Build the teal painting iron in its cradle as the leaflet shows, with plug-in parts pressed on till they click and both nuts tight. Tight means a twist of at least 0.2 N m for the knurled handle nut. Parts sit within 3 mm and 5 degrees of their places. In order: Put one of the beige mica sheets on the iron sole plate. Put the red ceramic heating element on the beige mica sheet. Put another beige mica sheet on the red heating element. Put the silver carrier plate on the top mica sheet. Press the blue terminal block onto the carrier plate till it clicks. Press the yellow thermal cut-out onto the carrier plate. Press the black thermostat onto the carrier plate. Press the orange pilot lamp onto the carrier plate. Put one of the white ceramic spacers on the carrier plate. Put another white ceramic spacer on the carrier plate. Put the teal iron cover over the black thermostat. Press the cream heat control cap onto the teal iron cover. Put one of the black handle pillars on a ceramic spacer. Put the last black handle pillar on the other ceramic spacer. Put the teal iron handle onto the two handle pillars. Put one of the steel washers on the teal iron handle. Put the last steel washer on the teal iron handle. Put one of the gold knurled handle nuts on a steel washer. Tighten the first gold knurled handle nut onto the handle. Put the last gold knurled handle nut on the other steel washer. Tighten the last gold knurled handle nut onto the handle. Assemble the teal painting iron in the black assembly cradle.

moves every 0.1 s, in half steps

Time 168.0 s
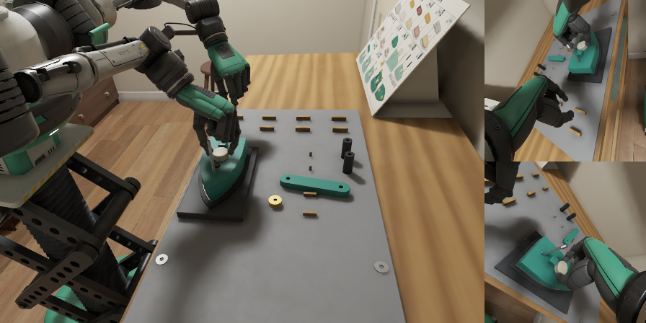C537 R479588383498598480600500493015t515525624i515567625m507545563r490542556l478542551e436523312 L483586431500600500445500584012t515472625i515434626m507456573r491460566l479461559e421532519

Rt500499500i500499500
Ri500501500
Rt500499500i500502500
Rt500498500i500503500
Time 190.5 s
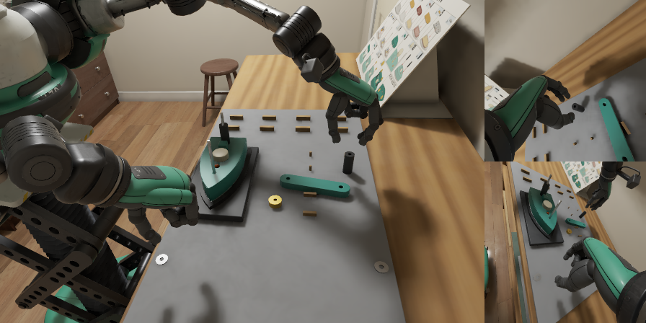C537 R465586332499600501579501561025t515519625i515575626m506543574r490540566l479539559e376535270 L543585382500600500400500509032t515477625i524430626m506430625r490460566l478461560e463524448

L500518500
hold
hold
L500500500
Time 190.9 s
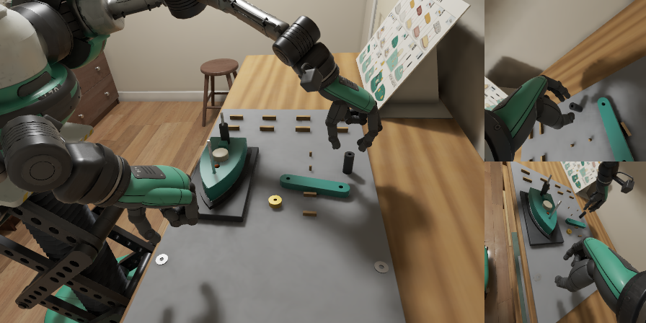C537 R465586332499600501579500561025t515519625i515575626m506543574r490540566l479539559e376535270 L543588382500600500400500509032t515477625i524430626m506430625r490460566l478461560e463525448

hold
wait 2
L500508500
L501518498
L501526498
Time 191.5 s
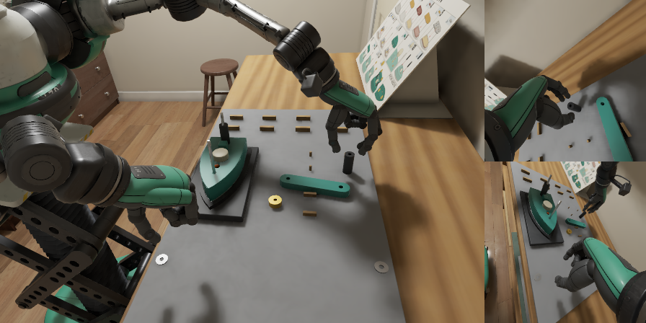C537 R465586332499600501579500561025t515519625i515575626m506543574r490540566l479539559e376535270 L544590382500600500400500509032t515477625i524430626m506430625r490460566l478461560e463526447

L501524498
L500520498
L500516498
hold
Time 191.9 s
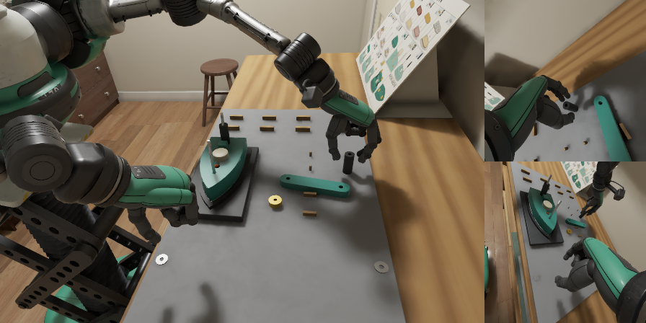C537 R465586332499600501579501561025t515519625i515575626m506543574r490540566l479539559e376535270 L544594382500600500400500509032t515477625i524430626m506430625r490460566l478461560e463528446

hold
hold
Lt500494500i500506500m500505500
hold
Lt500494500i500507500m500505500
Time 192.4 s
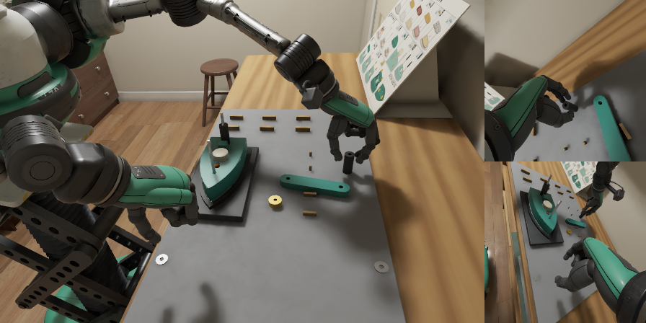C537 R465586332499600501579500561025t515519625i515575626m506543574r490540566l479539559e376535270 L544594382500600500400500509022t515472625i524435626m506434625r490460566l478461560e463528446

Lt500495500i500507500m500505500
Lt500495500i500507500m500505500
Lt500495500i500507500m500505500
Lt500495500i500507499m500505500
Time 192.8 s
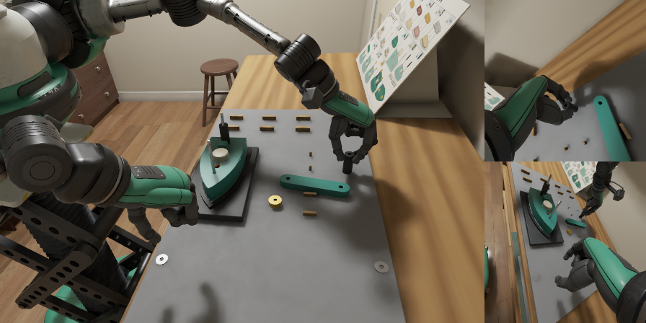C537 R465586332499600501579500561025t515519625i515575626m506543574r490540566l479539559e376535270 L544594382500600500400500509012t515468625i524442626m506439626r490460566l478461560e463528446

Lt500498499i500503499m500501500
Lt501494498i499504498m500502499r500500499l501500499
Lt501489496i499505498m500503498r500500497l501500497
L500492500
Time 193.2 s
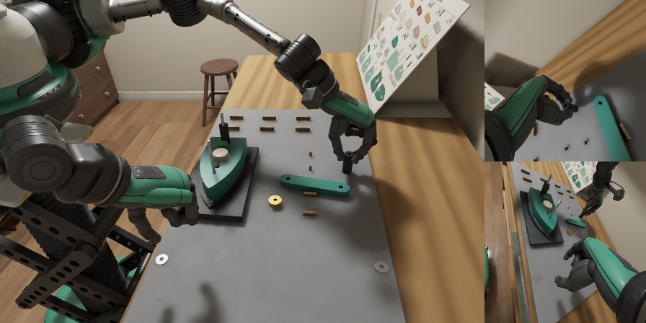C537 R465586332499600501579501561025t515519625i515575626m506543574r490540566l479539559e376535270 L544594382500600500400500509010t515467624i524443626m506439625r490460564l479461558e463528446

L500474500m500504498r500500497e498482500
L490454500r500500497l501500497
L472438496t502491498i498506498m500505498
L453432493500502500500r500500497
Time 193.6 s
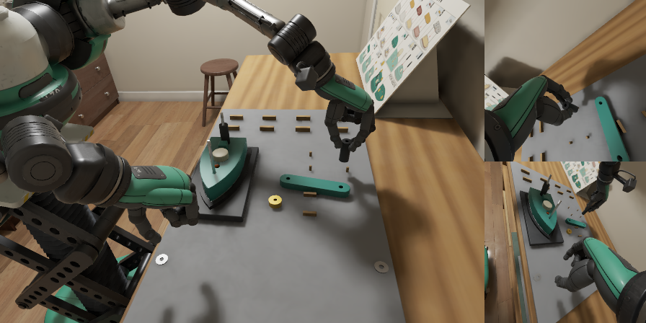C537 R465586332499600501579501561025t515519625i515575626m506543574r490540566l479539559e376536270 L540585381501600500400501509010t515467624i524444626m506439625r490460561l479461555e463523449

L434436489r500499497l500500498
L419442489500504502500e485448532
L414446486i499505498r500499498l500499498e482448529
L412450486500504502500e481452525
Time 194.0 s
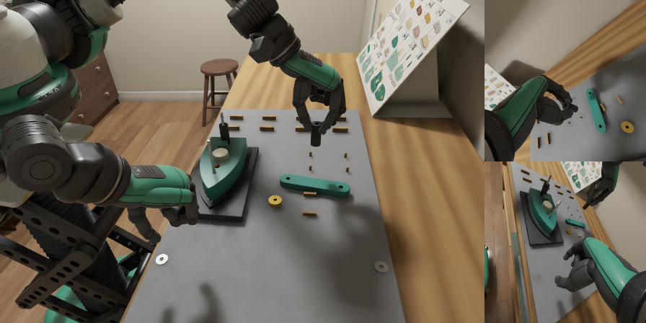C537 R465586332499600501579500561025t515519625i515575626m506543574r490540566l479539559e376535270 L524573378501600500401501511010t515467624i524444626m506440625r490459558l479460553e460512456

L410456485r500499498l500499498e481458523
L408456485500504500500e482462519
L408458485e481464515
L406460486500504502500r499499499l500499499e481466513
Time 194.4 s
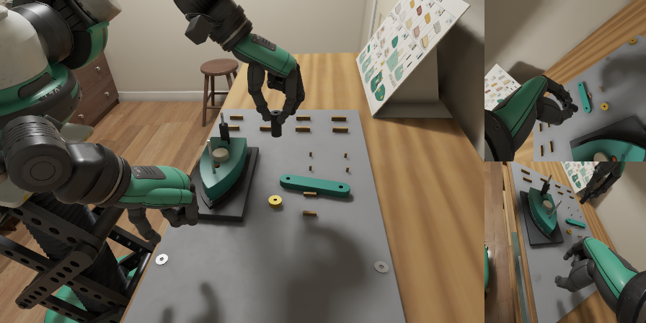C537 R465586332499600501579501561025t515519625i515575626m506543574r490540566l479539559e376535270 L505564375502600500401502514010t515467624i524444625m506440625r490459556l478459551e456504460

L406462484e481466505
L406466484500502502500e481468505
L406472484500504502500e481470498
L414482486
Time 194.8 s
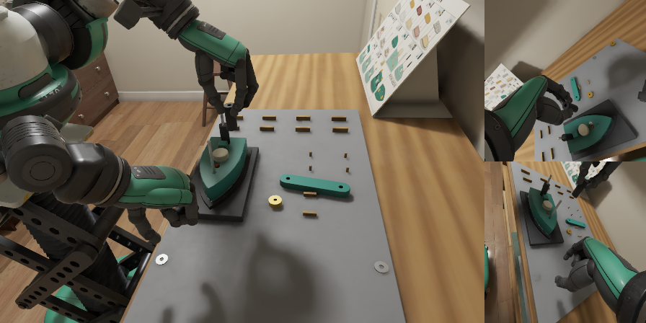C537 R465586332499600501579501561025t515519625i515575626m506543574r490540566l479539559e376536270 L486558372502600500401502516010t515467624i524444625m506440625r490458556l478458551e452497461

L427496489500502502500
L449510492
L474520496
L491518498
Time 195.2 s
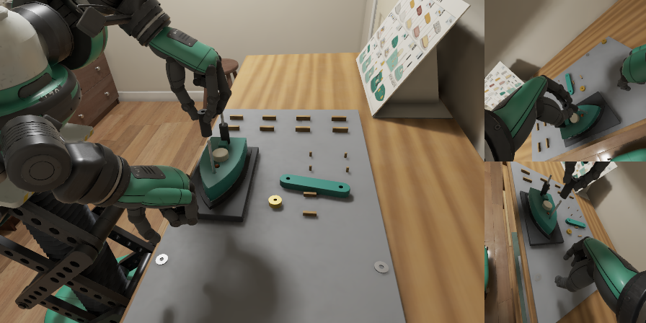C537 R465586332499600501579500561025t515519625i515575626m506543574r490540566l479539559e376536270 L477560371501600500401501517010t515467624i524444625m506440625r490458556l478458551e451495459

hold
L500502500
hold
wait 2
Lt503490497r500499500
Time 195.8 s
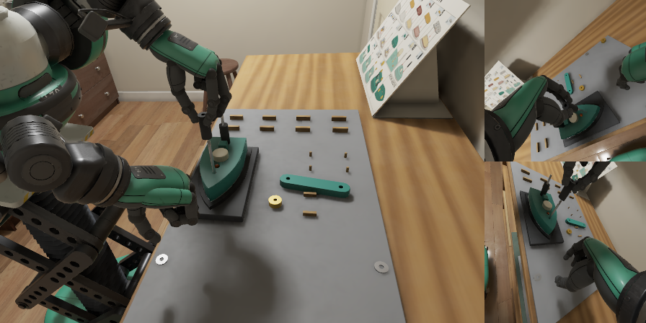C537 R465586332499600501579500561025t515519625i515575626m506543574r490540566l479539559e376536270 L477561371501600500401501517010t515467624i524444625m506440625r490458556l478458551e451496459

hold
hold
L501504498502502500500
L503508497504502499500
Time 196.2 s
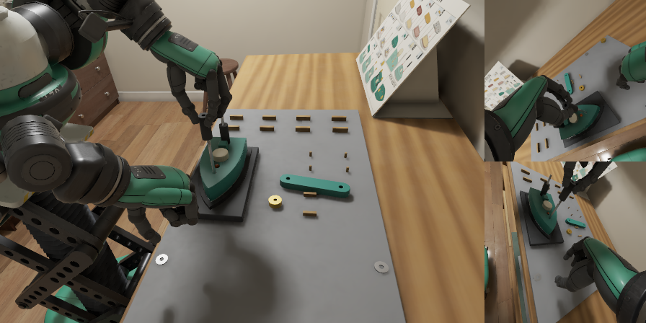C537 R465586332499600501579500561025t515519625i515575626m506543574r490540566l479539559e376536270 L477561370501600501402501517010t516467624i524443626m506440625r490457556l478458551e451496459

L501512498504500499500
L500510498
L500510498
L500508500
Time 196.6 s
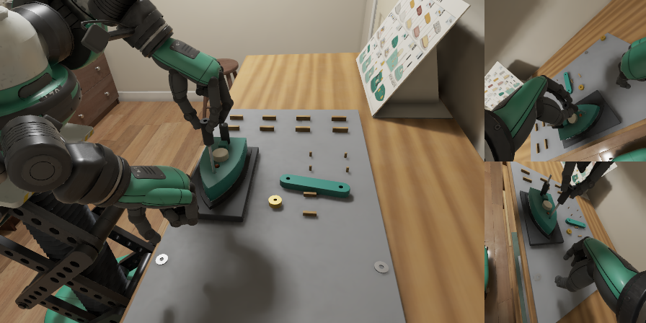C537 R465586332499600501579500561025t515519625i515575626m506543574r490540566l479539559e376536270 L477564370501600502401501517010t516467624i524443626m506440625r490457556l478458551e452497457

hold
hold
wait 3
L498516500500500498500t500491498e499498496
L496532501
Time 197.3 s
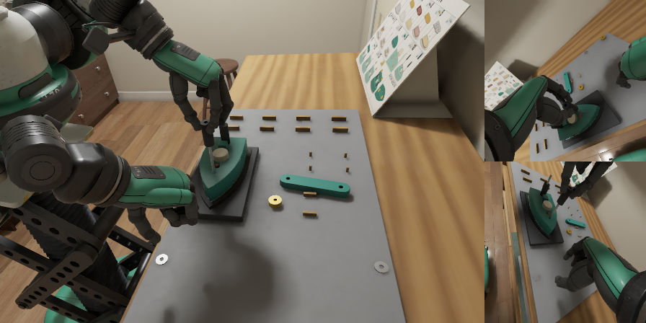C537 R465586332499600501579500561025t515519625i515575626m506543574r490540566l479539559e376536270 L477565370502600502401501517010t516467624i524443626m506440625r490457556l478458551e452497457

L496550501500500498500
L498558500
L500556500
L500542500
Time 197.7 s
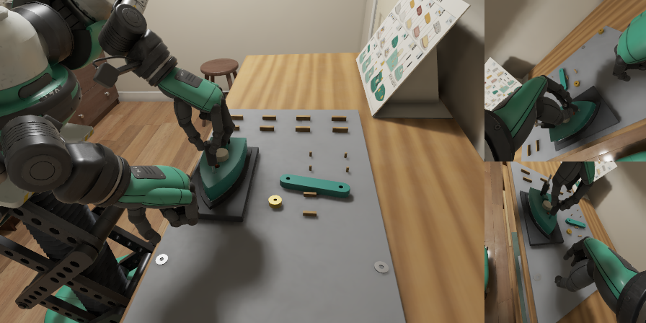C537 R465586332499600501579501561025t515519625i515575626m506543574r490540566l479539559e376536270 L477576370503600502401502517010t515467625i524443626m506440625r490457556l478458551e454500455

L498530500e504506493
L498518500
L500508500
hold
